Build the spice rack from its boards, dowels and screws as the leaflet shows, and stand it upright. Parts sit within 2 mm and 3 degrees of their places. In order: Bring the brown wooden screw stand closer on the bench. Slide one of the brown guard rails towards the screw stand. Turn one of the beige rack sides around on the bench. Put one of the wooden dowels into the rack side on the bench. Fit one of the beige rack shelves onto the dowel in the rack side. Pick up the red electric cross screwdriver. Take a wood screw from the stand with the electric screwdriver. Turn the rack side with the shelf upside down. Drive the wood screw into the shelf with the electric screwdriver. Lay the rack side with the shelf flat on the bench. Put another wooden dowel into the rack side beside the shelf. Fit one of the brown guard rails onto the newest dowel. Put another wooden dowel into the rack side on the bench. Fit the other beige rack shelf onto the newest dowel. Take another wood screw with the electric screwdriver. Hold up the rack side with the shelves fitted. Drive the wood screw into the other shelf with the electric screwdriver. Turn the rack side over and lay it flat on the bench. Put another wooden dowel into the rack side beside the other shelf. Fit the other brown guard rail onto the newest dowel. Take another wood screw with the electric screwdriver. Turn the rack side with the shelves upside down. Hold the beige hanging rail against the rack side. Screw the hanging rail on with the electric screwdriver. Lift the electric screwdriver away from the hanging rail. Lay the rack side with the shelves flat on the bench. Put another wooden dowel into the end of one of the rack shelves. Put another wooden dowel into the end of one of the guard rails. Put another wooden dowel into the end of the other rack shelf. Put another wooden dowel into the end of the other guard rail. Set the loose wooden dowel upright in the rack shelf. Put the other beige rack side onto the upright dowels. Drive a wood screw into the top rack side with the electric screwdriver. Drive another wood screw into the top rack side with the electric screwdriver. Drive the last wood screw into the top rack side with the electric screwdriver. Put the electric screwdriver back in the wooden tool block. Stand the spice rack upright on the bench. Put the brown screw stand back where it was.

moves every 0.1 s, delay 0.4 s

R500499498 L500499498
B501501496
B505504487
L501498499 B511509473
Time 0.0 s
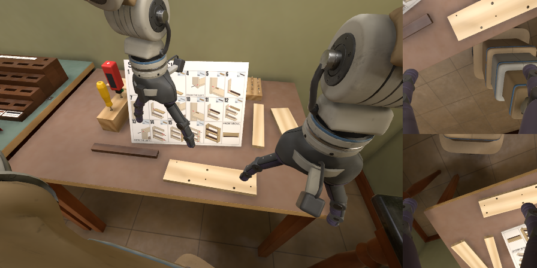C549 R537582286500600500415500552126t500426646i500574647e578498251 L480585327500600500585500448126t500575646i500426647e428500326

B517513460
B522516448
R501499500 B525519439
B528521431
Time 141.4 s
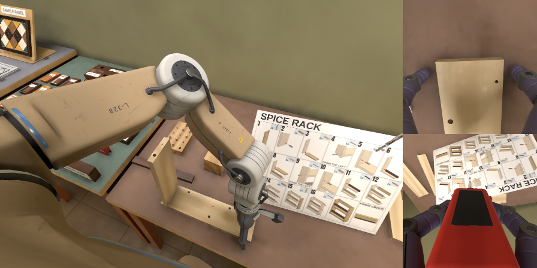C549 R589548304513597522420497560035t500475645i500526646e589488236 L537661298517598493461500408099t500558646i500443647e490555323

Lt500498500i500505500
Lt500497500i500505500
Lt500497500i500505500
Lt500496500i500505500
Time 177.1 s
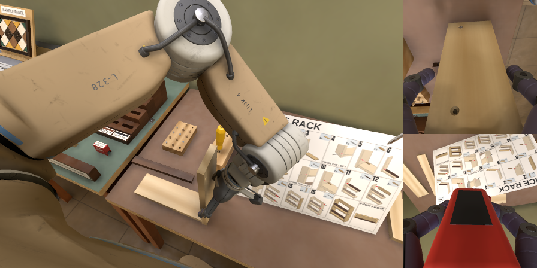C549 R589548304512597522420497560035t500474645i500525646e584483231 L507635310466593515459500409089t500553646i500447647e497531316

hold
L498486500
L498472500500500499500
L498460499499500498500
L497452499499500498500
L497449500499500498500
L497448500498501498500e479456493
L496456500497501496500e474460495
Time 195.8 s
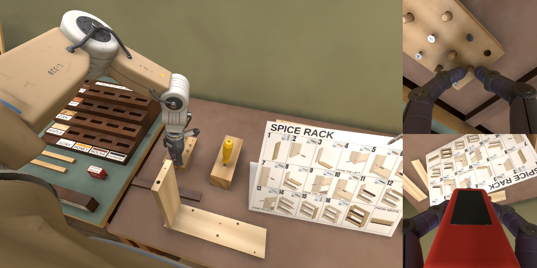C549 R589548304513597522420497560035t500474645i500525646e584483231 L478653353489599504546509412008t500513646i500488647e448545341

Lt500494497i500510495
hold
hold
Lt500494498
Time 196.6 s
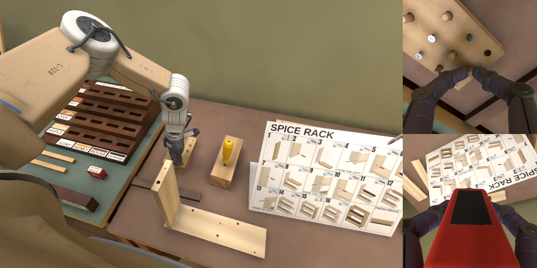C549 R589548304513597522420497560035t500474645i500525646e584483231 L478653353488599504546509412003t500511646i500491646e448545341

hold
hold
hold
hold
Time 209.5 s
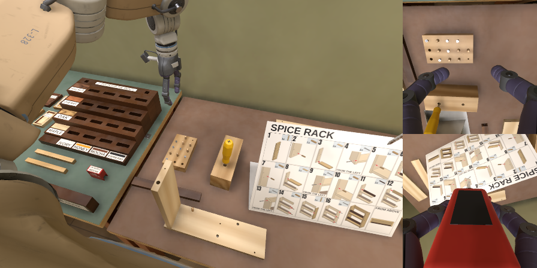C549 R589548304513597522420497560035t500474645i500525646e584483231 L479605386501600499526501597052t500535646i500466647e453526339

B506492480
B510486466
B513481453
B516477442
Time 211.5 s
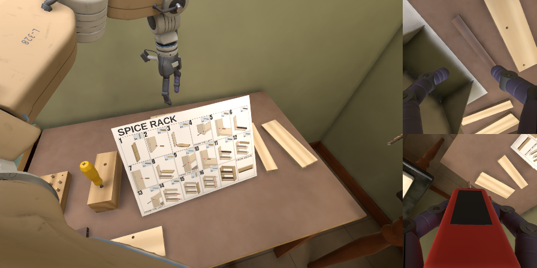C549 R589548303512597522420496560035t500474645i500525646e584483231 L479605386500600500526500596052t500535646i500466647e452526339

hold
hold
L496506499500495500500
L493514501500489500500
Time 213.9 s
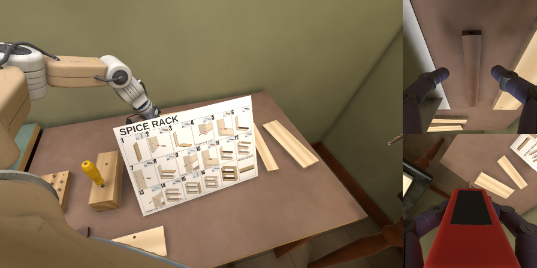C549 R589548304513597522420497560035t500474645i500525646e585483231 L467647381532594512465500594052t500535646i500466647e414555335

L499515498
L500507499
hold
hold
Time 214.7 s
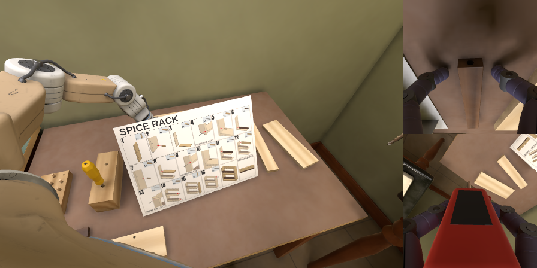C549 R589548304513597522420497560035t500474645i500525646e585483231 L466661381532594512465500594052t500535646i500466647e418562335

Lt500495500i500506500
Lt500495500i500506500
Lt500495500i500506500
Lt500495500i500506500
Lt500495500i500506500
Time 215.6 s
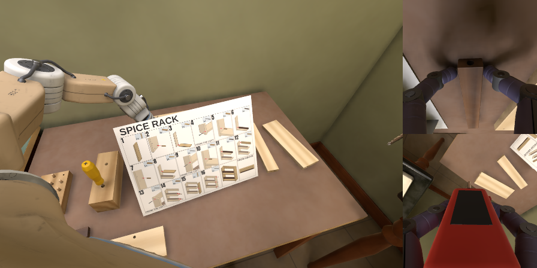C549 R589548304513597522420497560035t500474645i500525646e585483231 L466661381532594512465500594028t500523646i500478647e418562335

Lt500487495i500519492
Lt500488496i500517493
Lt500488496i500518494
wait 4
L501497498
hold
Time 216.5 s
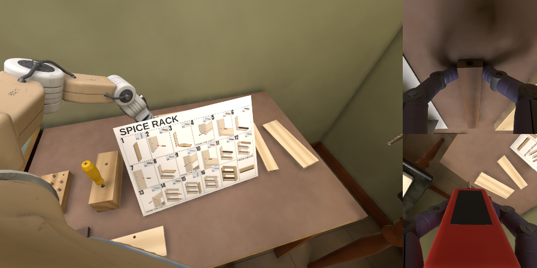C549 R589548304513597522420497560035t500474645i500525646e585483231 L466661381532594512465500594025t500522646i500480647e418562335

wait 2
L503492499
L506485500
L508478502
L510472503
L514464503
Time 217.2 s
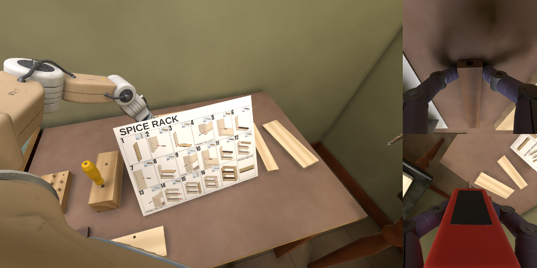C549 R589548304513597522420497560035t500474645i500525646e585483231 L466661381532594512465500594025t500522646i500480647e417561335

L516459504
L516457505e509478506
L517455505
L518453505
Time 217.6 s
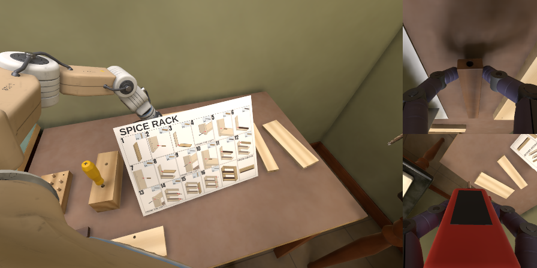C549 R589548304513597522420497560035t500474645i500525646e585483231 L470651382532594512465500594025t500522646i500480647e417556336

L518455505
L519456505
L521457506
L522456507
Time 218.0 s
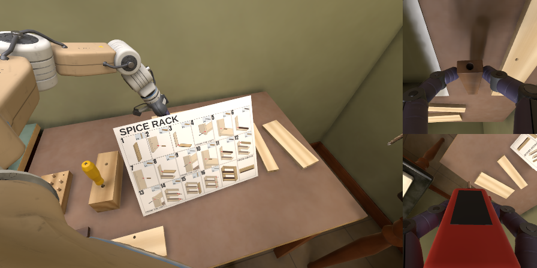C549 R589548304513597522420497561035t500474645i500525646e585483231 L477633385532594512465500594025t500522646i500480647e420547338

L522458506
L522459506
L522461506e534475500
L519466505e533476498
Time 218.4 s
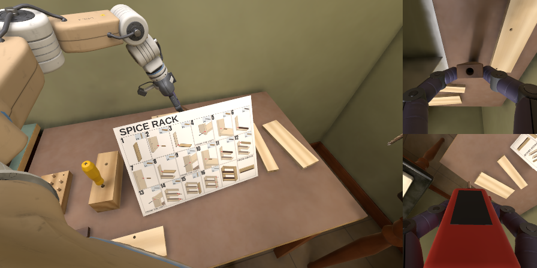C549 R589548304513597522420497561035t500474645i500525646e585483231 L485614388532594512465500594025t500522646i500480647e428538340

L516472504e530482497
L511480502e524488497
L507485501
L503492499
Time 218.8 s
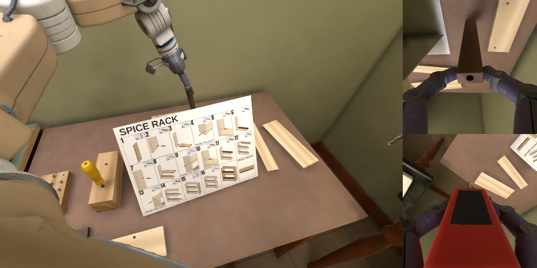C549 R589548304513597522420497560035t500474645i500525646e584483231 L494598391532594512465500594025t500522646i500480647e440528340

L501497498
hold
hold
hold
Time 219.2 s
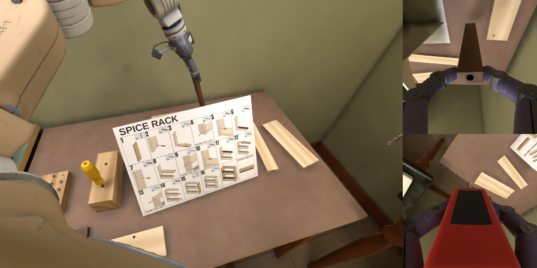C549 R589548304513597522420497560035t500474645i500525646e584483231 L498590393532594512465500594025t500522646i500480647e446524339

hold
L499499496
L499500496
hold
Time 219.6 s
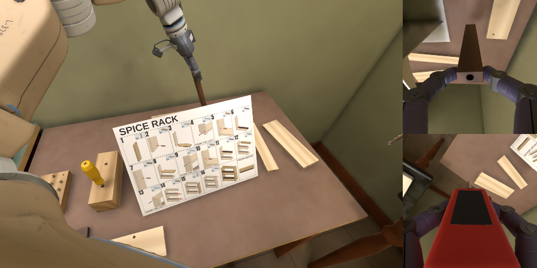C549 R589548304513597522420497560035t500474645i500525646e584483231 L499590393532594512465500594025t500522646i500480647e447524339

hold
L500498497
hold
Lt500478491i500531485
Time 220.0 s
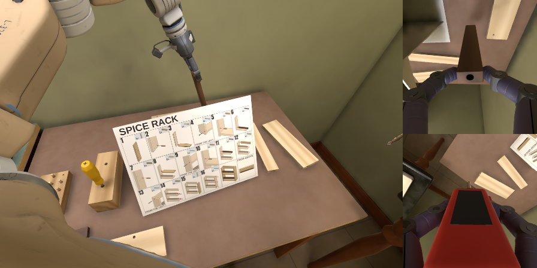C549 R589548304513597522420497560035t500474645i500525646e584483231 L498591393532594512465500594025t500522646i500480647e446524339

Lt500466482i500546470
Lt500462477i500551462
Lt500462477i500552461
hold
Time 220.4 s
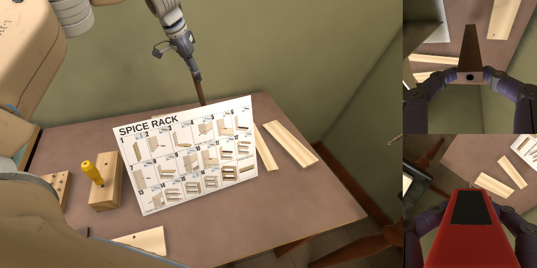C549 R589548304513597522420497560035t500474645i500525646e584483231 L498591393532594512465500594024t500522646i500480647e446524339

hold
L500498496
L499497495501499501500
L497495492501498502500
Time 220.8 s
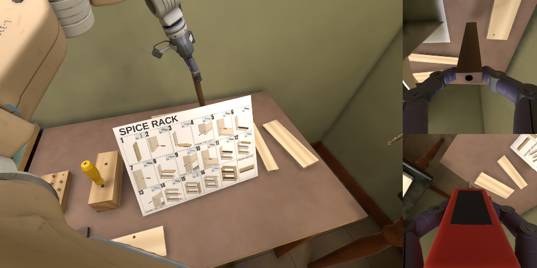C549 R589548304513597522420497560035t500474645i500525646e584483231 L498591393532594512465500594022t500519645i500480646e446524339

L495493489501497502500
L493490486501495504500e493489497
L492488484502494505500e493484495
L491486481503493506500e493482494
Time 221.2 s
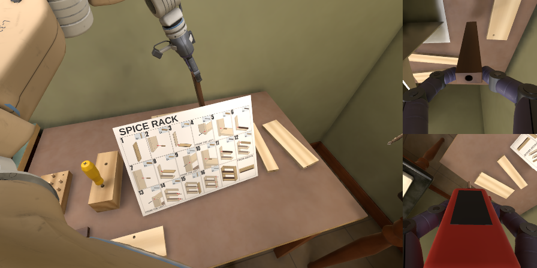C549 R589548304513597522420497560035t500474645i500525646e584483231 L498590392531594513464499593022t500519645i500480646e444523339

L490486480502493507500e496483493
L490487481502493507500e500483493
L491488483502494506500e502484493
L494490487502495504500e503487494
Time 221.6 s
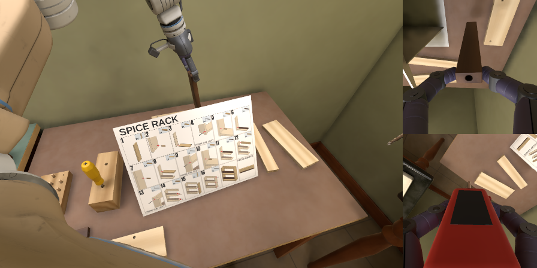C549 R589548304512597522420497560035t500474645i500525646e584483231 L495587387524595518457494590022t500519645i500480646e438518337

L496492490501497503500e504491496
L497495493500498502500e505494498
L498497495e505495498
L500498497500499501500
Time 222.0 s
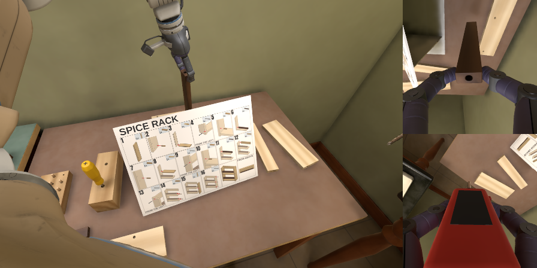C549 R589548304512597522420497560035t500474645i500525646e584483231 L490582381513596523449487585022t500519645i500480646e437511334

hold
hold
hold
hold
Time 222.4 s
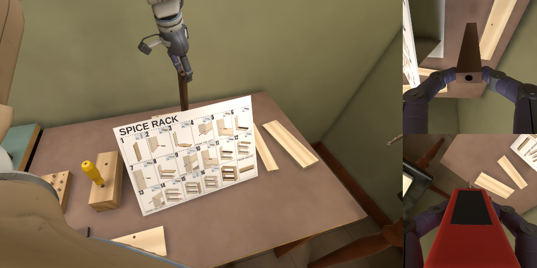C549 R589548304512597522420497560035t500474645i500525646e584483231 L489581379510597524447485584022t500519645i500480646e437508333

hold
L500497498
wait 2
L501498498
hold
Lt500464479i500552460
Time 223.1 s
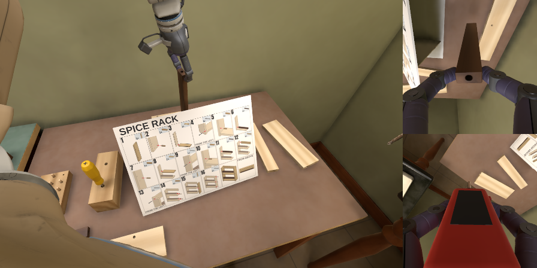C549 R589548304513597522420497560035t500474645i500525646e584483231 L489581379510597524447485583022t500519645i500480646e438508333

B496500507
B489500520
B481500535
L497497496 B475500547
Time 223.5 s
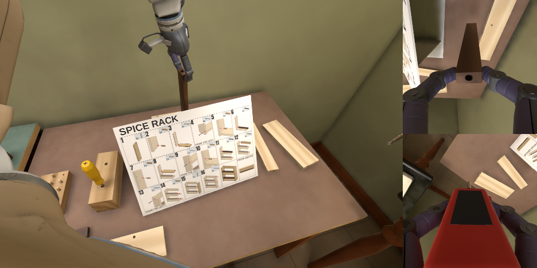C549 R589548304513597522420497560035t500474645i500525646e584483231 L489580379510597524447485583022t500519645i500480646e438508333

B468499558
B464499566
B460498573
B460498574
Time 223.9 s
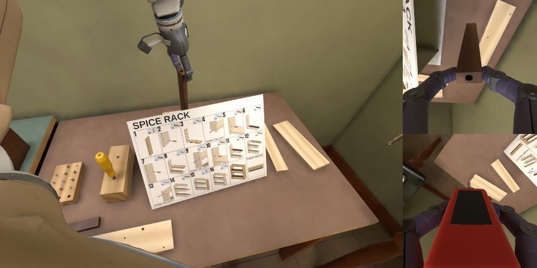C549 R589548303512597522420497560035t500474645i500525646e584483230 L489580378510597524447485583022t500519645i500480646e436508332

B459498575
B462499571
B466499563
B470499555
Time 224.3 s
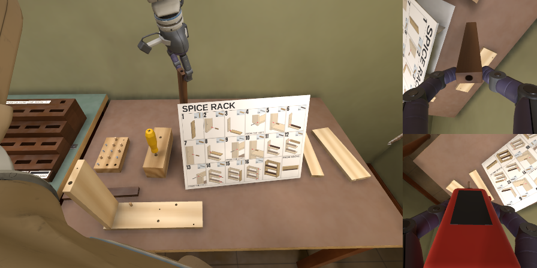C549 R589548303513597522420497560035t500474645i500525646e584483230 L489581379510597524447485583022t500519645i500480646e438508332

B476499543
B484500530
B492500516
hold
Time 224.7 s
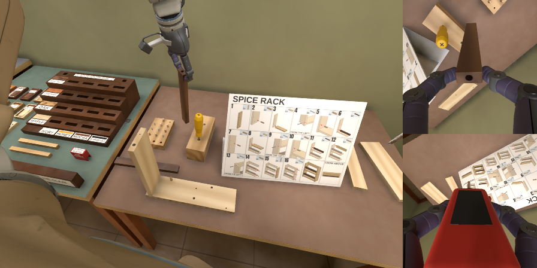C549 R590548304513597522420497560035t500474645i500525646e585483231 L490581379510597524447485583022t500519645i500480646e439508333

hold
hold
hold
hold
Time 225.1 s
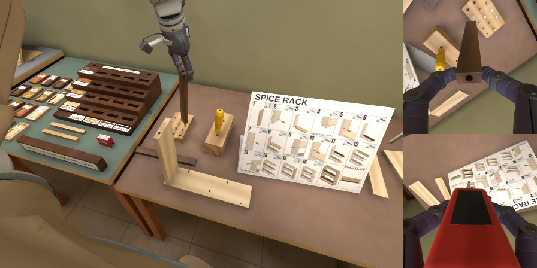C549 R590548304513597522420497561035t500474645i500525646e585484232 L490581380510597524447485583022t500519645i500480646e439508333

hold
hold
hold
L500498497
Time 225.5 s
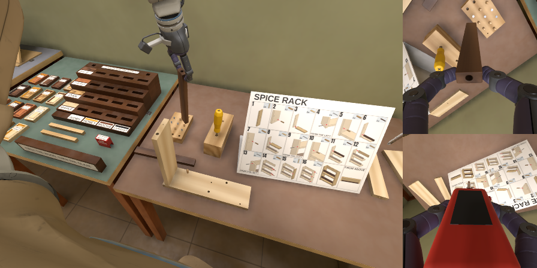C549 R589548304513597522420497561035t500474645i500525646e584483231 L489580379510597524447485583022t500519645i500480646e438508333

L500498495500499500500
L500498492499497499500
L501499490499495499500e503497499
L501500486498492499500e503495497
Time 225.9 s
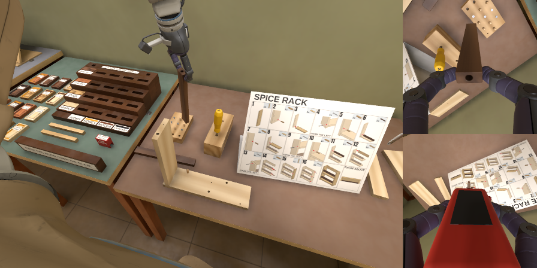C549 R589548304512597522420497560035t500474645i500525646e584483231 L489581379510597524447485583022t500519645i500480646e437508332

L501501481497490499500e502496498
L501501477497488499500e501496498
L501501474496486499500e501494497
L501502472495485499500e501496498
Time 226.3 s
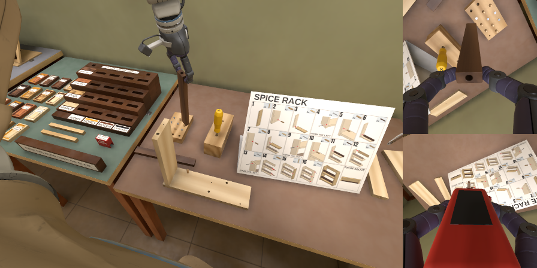C549 R589548304513597522420497560035t500474645i500525646e584483231 L490581375509597523441487580022t500519645i500480646e437507332

L502502470495484498500e500499499
L502502470495484498500e500498498
L501502471495484498500e501495497
L501502472495485498500e501496498
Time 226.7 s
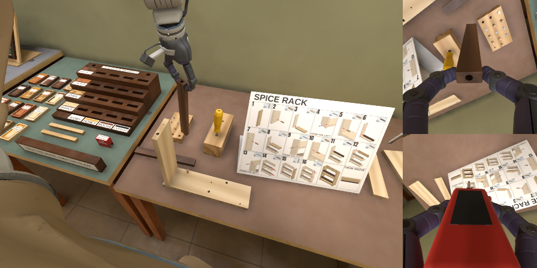C549 R589548304513597522420497561035t500474645i500525646e584483231 L490582366507598519426492567022t500519645i500480646e436505331

L501502473495486498500
L501501478496488499500
L501501481497489499500
L501500485498492499500
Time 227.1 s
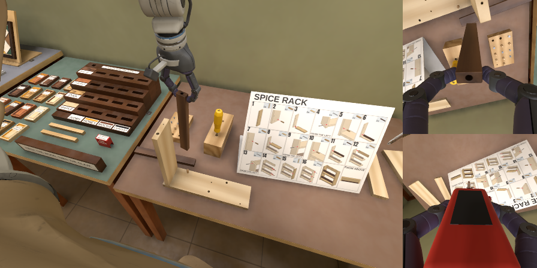C549 R589548304513597522420497561035t500474645i500525646e584483231 L490584354506599514412499548022t500519645i500480646e435503329

L501499489498495499500
L500499493498497500500
L500499496
hold
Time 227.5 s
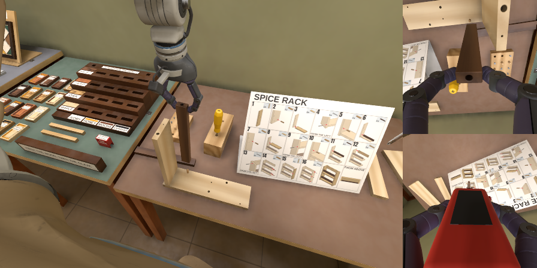C549 R589548304512597522420497560035t500474645i500525646e584483231 L490585346506599511406502533022t500519645i500480646e434504330

hold
L500500498
L500502499
L500505499
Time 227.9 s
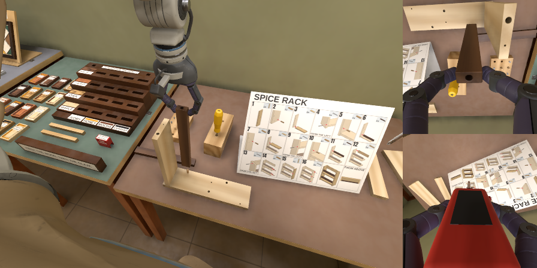C549 R589548304513597522420497560035t500474645i500525646e584483231 L490585344505599509405502531022t500519645i500480646e434504330

L501508500
L500511500
L500512501
L500511501
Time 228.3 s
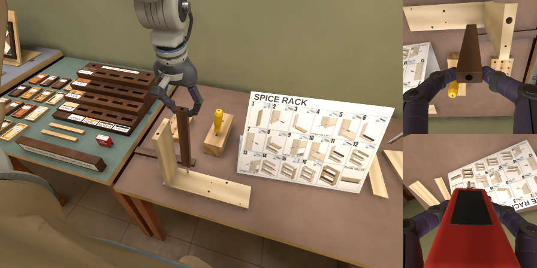C549 R589548304513597522420497560035t500474645i500525646e584483231 L490587344505599509405502531022t500519645i500480646e435505330

L500509500
L500505499
hold
L500499498
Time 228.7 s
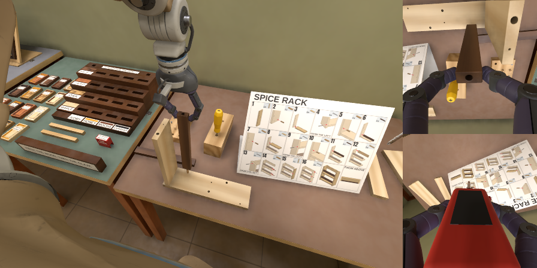C549 R589548304513597522420497560035t500474645i500525646e584483231 L491592345505599509405502531022t500519645i500480646e435508332

hold
hold
L500499499
L500500499
L500501498
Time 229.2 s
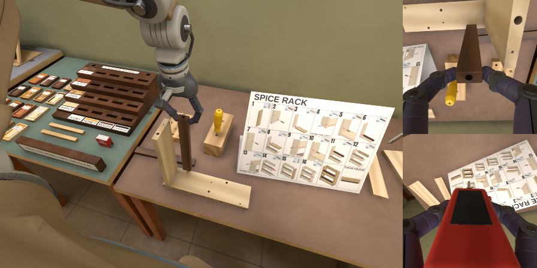C549 R589548304513597522420497560035t500474645i500525646e584483231 L491594346505599509405502531022t500519645i500480646e436509333

L500501498
L500501499t500464480i500552459
L500502499
L500503498
L500503498
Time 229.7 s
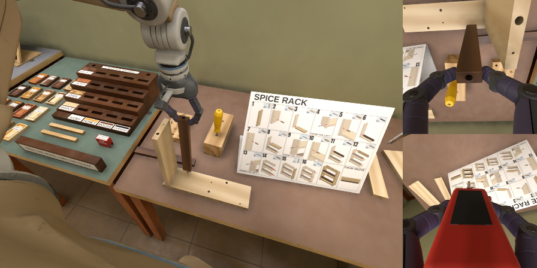C549 R589548304513597522420497560035t500474645i500525646e584483231 L491595346505599509405502531022t500519645i500480646e436509333

L500503498
L500504498
R500498498
L500502499
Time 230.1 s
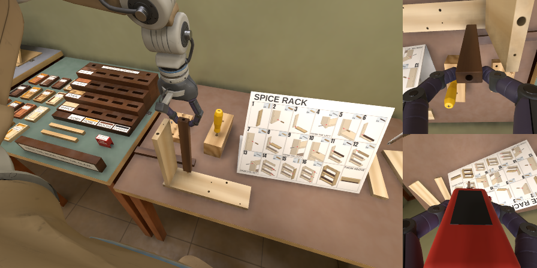C549 R589548304513597522420497560035t500474645i500525646e584483231 L490597346505599509405502531022t500520645i500481646e436510334

hold
hold
L500498499
hold
hold
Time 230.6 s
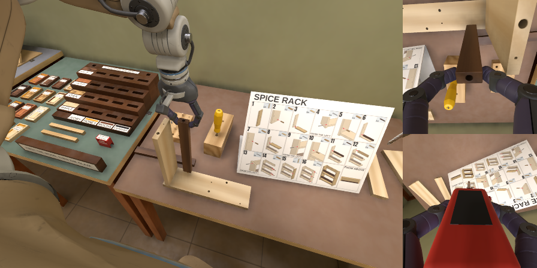C549 R589548304512597522420497560035t500474645i500525646e584483232 L491598346505599509405502531022t500520645i500481646e436511334

L500499498
hold
Lt500475489i500539478
Lt500494498i500511497
Lt500502500i500499500
Lt500503500i500497500
